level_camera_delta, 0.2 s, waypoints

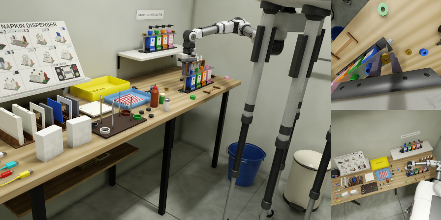R 163 457 1761, 0 100 0, -87 0 -50, 25. Base. Camera 581, 3 38 93, 100 -8 0

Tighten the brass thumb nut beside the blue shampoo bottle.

R500499499499558501475 B500500500
